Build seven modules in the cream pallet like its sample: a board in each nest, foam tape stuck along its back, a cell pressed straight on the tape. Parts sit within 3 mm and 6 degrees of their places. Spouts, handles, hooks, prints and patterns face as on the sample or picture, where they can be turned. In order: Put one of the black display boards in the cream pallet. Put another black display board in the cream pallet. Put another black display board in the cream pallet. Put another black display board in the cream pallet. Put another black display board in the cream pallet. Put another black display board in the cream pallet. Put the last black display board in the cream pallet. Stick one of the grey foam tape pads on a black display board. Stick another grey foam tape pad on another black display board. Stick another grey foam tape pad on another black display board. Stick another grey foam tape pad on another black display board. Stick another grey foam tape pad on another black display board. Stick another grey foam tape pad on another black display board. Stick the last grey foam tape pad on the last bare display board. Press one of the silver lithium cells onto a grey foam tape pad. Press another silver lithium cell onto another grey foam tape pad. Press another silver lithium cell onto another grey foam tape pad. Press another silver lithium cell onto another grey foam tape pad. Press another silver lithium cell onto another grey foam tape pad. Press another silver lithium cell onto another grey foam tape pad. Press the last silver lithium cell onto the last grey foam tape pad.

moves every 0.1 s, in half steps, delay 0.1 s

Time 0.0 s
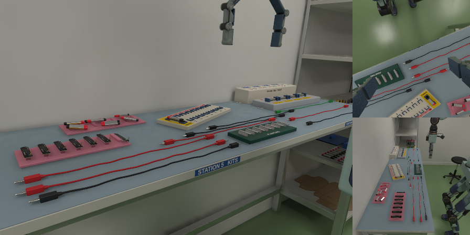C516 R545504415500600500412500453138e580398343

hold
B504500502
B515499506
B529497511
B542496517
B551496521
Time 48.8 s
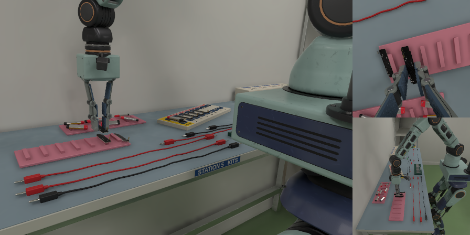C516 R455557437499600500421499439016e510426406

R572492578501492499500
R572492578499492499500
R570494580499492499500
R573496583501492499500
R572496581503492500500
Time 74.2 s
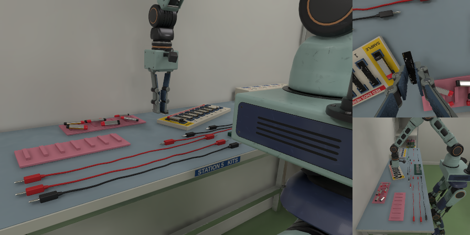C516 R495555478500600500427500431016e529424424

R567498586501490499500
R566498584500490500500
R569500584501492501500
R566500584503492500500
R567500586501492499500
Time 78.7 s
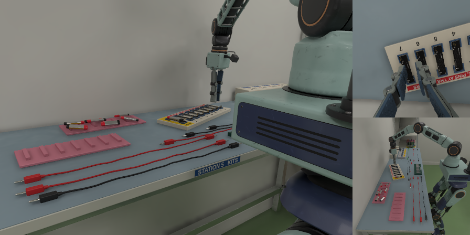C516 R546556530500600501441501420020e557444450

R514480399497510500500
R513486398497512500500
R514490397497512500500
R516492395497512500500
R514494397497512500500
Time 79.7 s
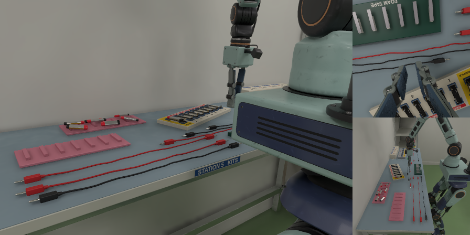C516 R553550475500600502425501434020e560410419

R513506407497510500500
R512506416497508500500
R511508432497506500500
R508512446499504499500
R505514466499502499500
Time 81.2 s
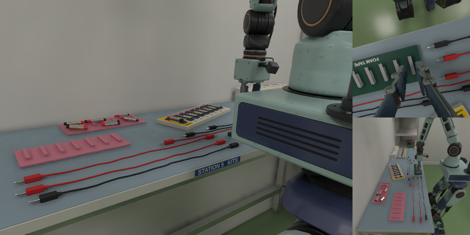C516 R556560450500600500419500441020e560408417

R499524501
R500516500
R500508500
hold
hold
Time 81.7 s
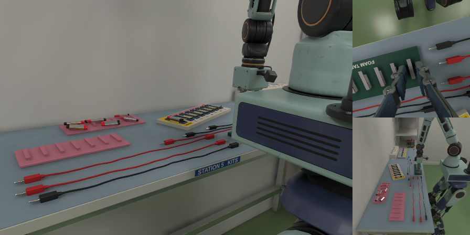C516 R556564450500600500419500441020e559411421

R500500500500500500487
hold
hold
hold
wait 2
R500498500500500500497
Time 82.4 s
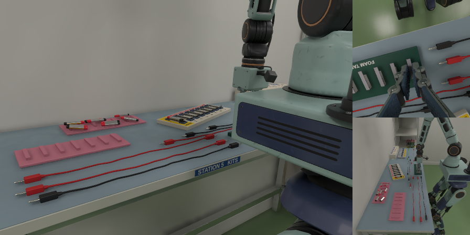C516 R556564450500600500419500441008e559411421

R500492500500500500506
R499486501
R492476506
R480468517500498500500
R461470534500494500500
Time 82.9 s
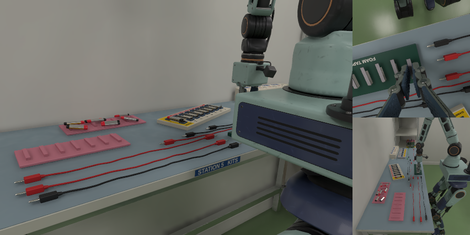C516 R554559452500600500420500441007e558408416

R443478547500490500500
R427486560500486500500
R422490566500482500500
R419494569499482501500
R417496570500482503500
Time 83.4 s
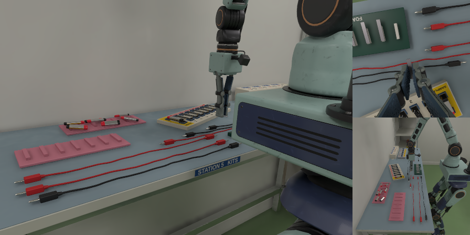C516 R533555470500600499429499429007e550412421

R417500570501480501500
R422504566503482500500
R429508562501484501500e462538530
R438510552501488501500
R451512542501492501500
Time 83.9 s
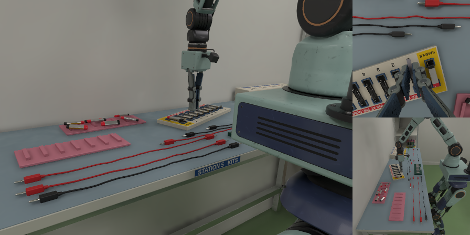C516 R515556485500600499440500420007e540423430

R465514530501494501500
R480514517501496501500
R493514507
R499508501
hold
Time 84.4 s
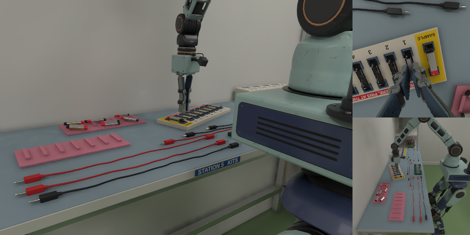C516 R510559490500600500443500418007e537428433

R500500500
hold
R500502500
R500508500
R499514501
R500518503
R499518501
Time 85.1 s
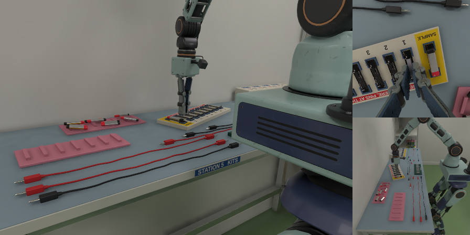C516 R510562490500600500442500418007e537429434

R500514500
R499510501
hold
R500500500500500500510
R500500500500500500506
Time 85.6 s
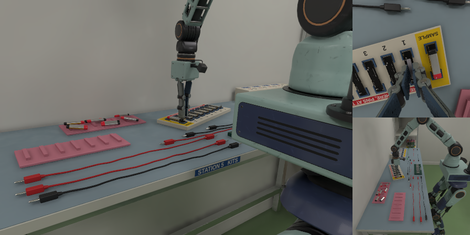C516 R510564490500600500442500418010e536431435

hold
hold
hold
R500498500
R500494500
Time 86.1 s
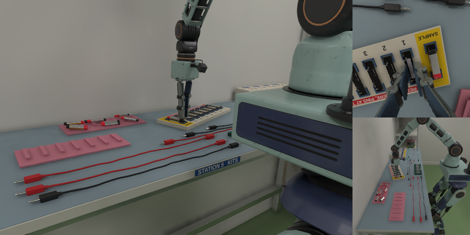C516 R510564490500600500442500418014e536430435

R500492500
hold
hold
R500500500500500500486
hold
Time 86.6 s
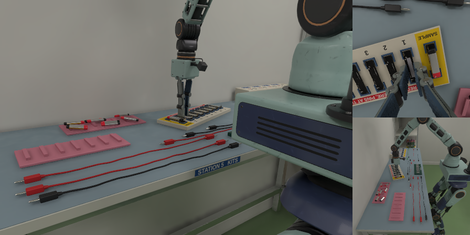C516 R510563490500600500442500418007e537430435

hold
hold
hold
R499506501
R499510501
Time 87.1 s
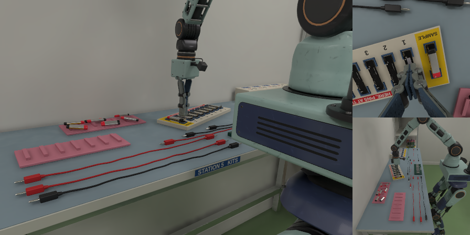C516 R510564490500600500442500418000e536430435

R500510500
R500506500
hold
hold
R500496500
R501488499
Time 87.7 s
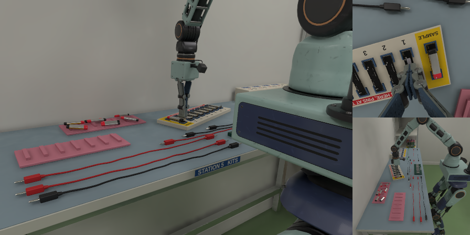C516 R510564490500600500442500418000e536431435

R510472493
R522460486500502500520
R545462471500506500500
R566470458500510500500
R581478448500514500500
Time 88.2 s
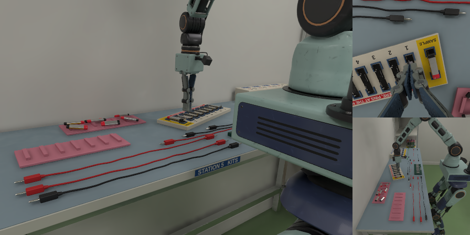C516 R517556485500600500440500420010e542421429

R588484444499516499500
R593490440499518499500
R593494440499518499500
R593498440499518499500
R590502442499516499500
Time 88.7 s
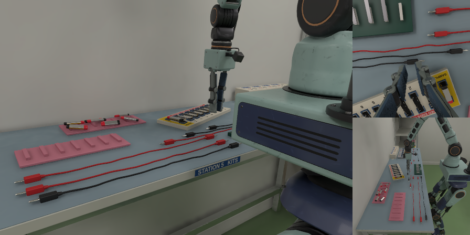C516 R543553468500600501427500432020e554410419

R583506447499514499500
R574508453499512499500
R559510463499510499500
R544514473500508500500
R524516484
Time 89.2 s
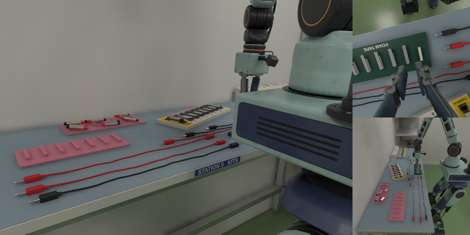C516 R561555457500600501420500440020e562407415

R510516493
R501510499499500499500
hold
hold
hold
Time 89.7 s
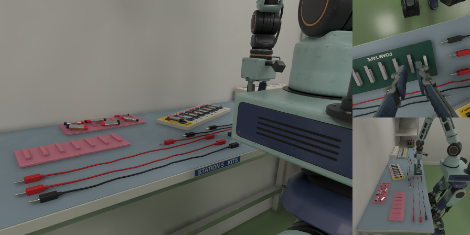C516 R563558455500600500420500441020e563408417

R500506500
R501512499
R501518499
R501522499500502500500
R501520499
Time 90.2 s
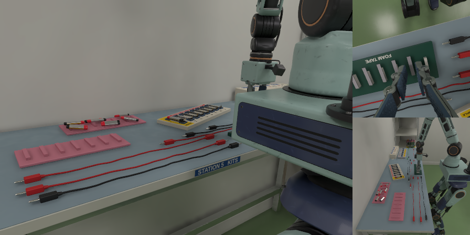C516 R563561455500600500419500441020e563410420

R501516499
R500510500
R500506500
R500504500
hold
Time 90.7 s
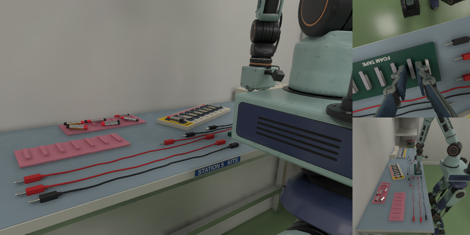C516 R563564455500600500419500441020e563412423

hold
R500500500500500500487
hold
hold
hold
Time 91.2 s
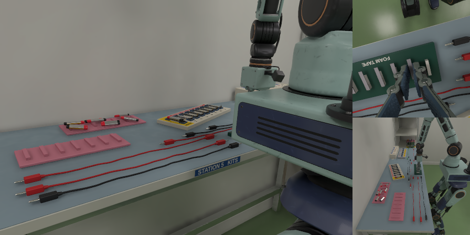C516 R563564455500600500419500441007e563412423

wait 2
R500498500
R500492500
R499484501
R489474509
R476466521500498500500
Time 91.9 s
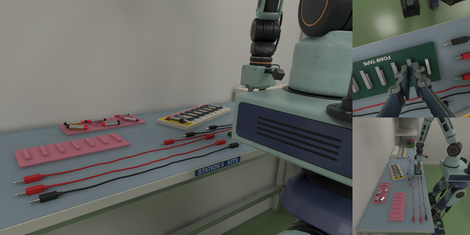C516 R562561455500600500419500441007e562410420

R458470537500492500500
R440480553500488500500
R427488566500486500500
R419490572500484500500
R417494573499482501500
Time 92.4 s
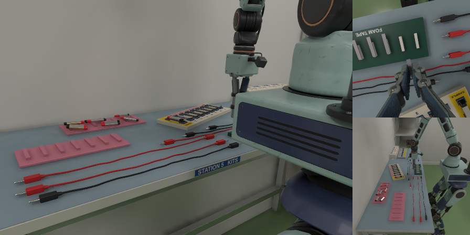C516 R548555468500600500425500434007e554412422

R416498574500482500500
R419502574501482501500
R419502572501482501500
R427506566501484501500
R436510560501488501500
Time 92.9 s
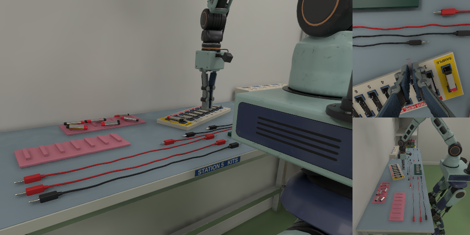C516 R526555489501600499437500422007e545423432

R450512546501492501500
R462514533501494501500
R478516520501496501500
R492516509
R499508501501498501500
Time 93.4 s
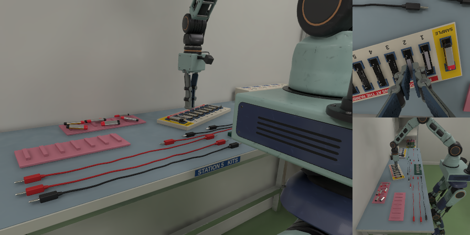C516 R516559498500600499442500418007e541431438

R500502500
hold
hold
R501506499
R501514499
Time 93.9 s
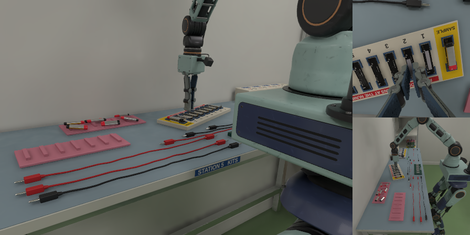C516 R516560498500600500443500418007e541431438

R501520499
R501520499
R500514500
R500508500
hold
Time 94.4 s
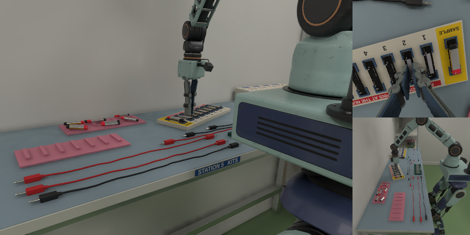C516 R516564498500600500443500418007e540433439

R500502500500500500506
hold
hold
hold
R500500500
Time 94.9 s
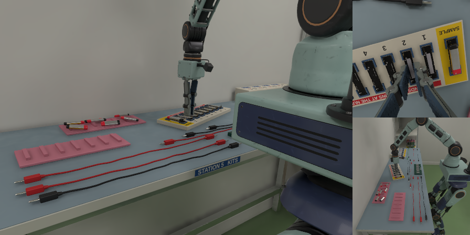C516 R516564498500600500443500418013e540433439

R500496500
R501494501
R500494500
R500496500
hold
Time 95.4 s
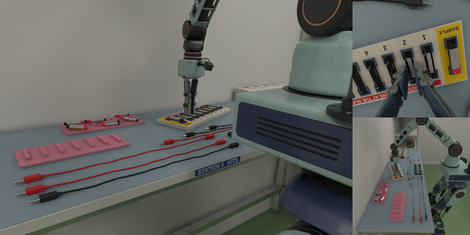C516 R516563498500600500443500418014e540433439

R500498500500500500486
hold
R499500501
hold
hold
R500504500
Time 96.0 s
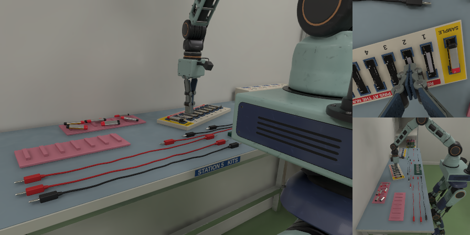C516 R516563498500600500443500418000e540433439

R500510500
R500510500
R500508500
hold
hold
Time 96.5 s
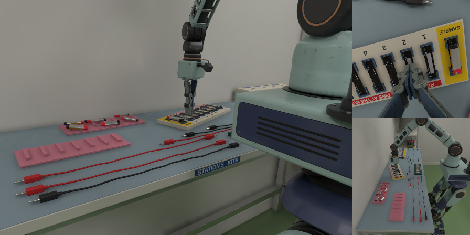C516 R516564498500600500443500418000e540434440

R500498500
R501490499
R507474496
R515464490500502500520
R534464477500506500500
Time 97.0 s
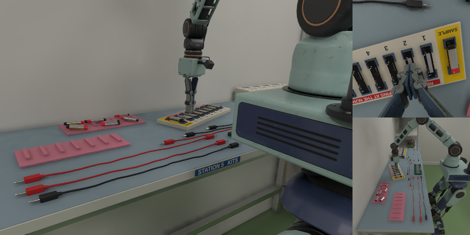C516 R517560497500600500443500418000e542430437

R552470464500508500500
R570476451500512500500
R579482445500514500500
R584486442499516499500
R584490442499516499500
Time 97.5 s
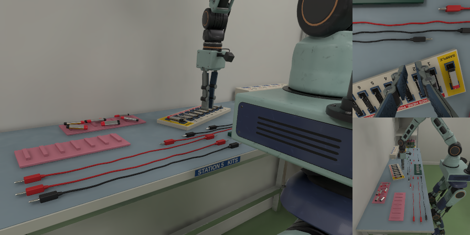C516 R538553483500600501432500426020e551417428

R586496441499516499500
R586498441499516499500
R581500443499516499500
R579502445499516499500
R573506451499512499500
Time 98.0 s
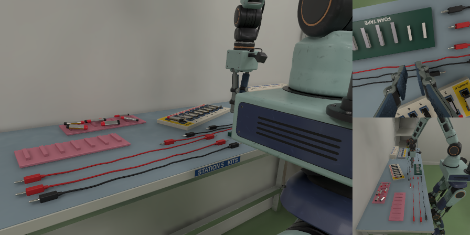C516 R558553468500600501423500436020e561410419

R563510458499510499500
R548512466500508500500
R535514476
R520514486499502499500
R507514496
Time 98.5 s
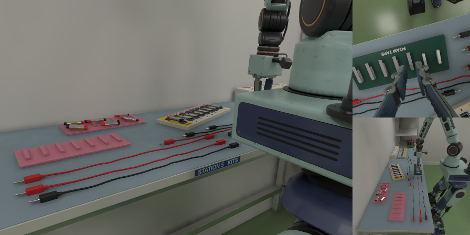C516 R570557460500600500419500441020e567409418

hold
hold
R500500500
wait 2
R500506500
R499512499
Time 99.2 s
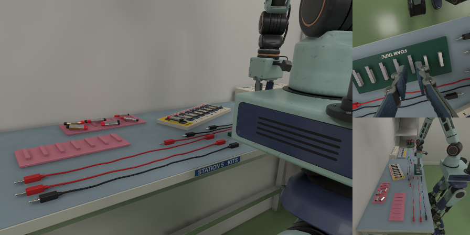C516 R570558460500600500419500441020e567410420

R499520499
R500524497
R500520500
R500516500
R500512500
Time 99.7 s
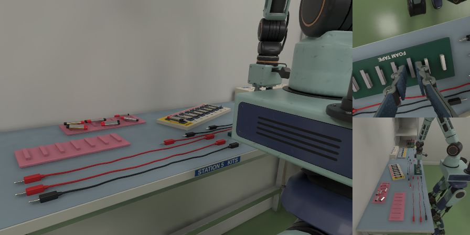C516 R570563459500600500419500441020e567413424

hold
R500502500
R500502500500500500487
hold
hold
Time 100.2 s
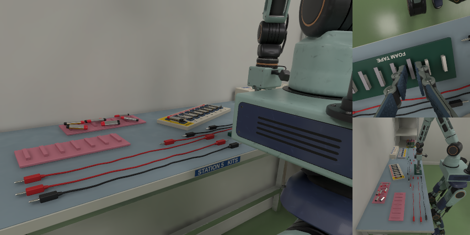C516 R570564460500600500419500441010e567413425

hold
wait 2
R500498500
R500492500
R500486500
R494476506
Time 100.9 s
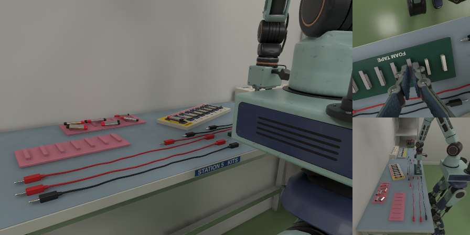C516 R570562460500600500419500441007e567412424

R485470516500498500500
R466472531499496501500
R450478549500492500500
R437486559500488500500
R429490564500486500500
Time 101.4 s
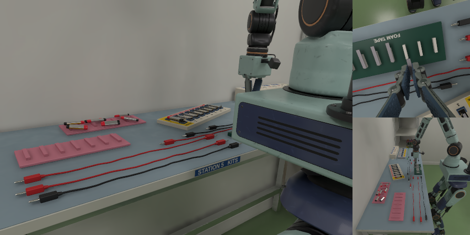C516 R560556470500600500423500436007e561412422

R427492569500486500500
R424494572501484501500
R426498570501484501500
R427500569501484501500e462536533
R426504570501484501500
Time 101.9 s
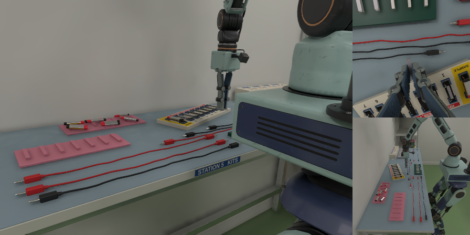C516 R538555491500600500434500425007e552420431

R429506567501484501500
R437508562501488501500
R445508550501490501500
R459512539500492500500
R469514529
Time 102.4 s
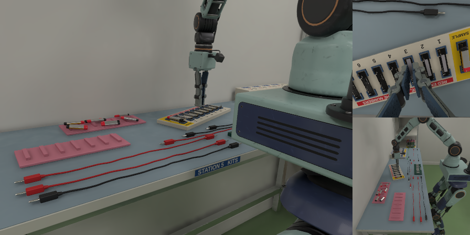C516 R524557504500600499442499419007e544432440

R482514519501498501500
R493512507
R501508501
hold
R500500500
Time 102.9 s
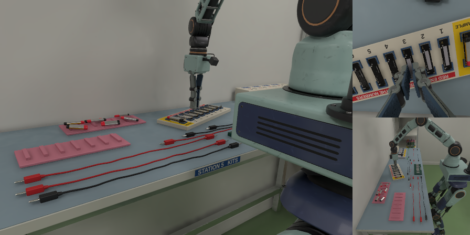C516 R521560506500600499443499418007e543435442

hold
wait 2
R500506500
R500514500
R500520500
R500520500
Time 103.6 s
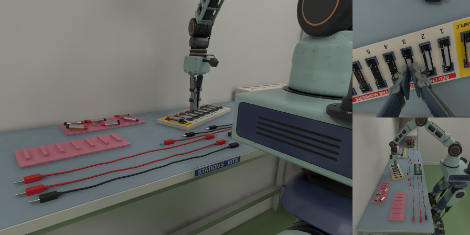C516 R521561506500600499443499418007e543436442

R500514500
R500508500
hold
R500502500501500499506
hold
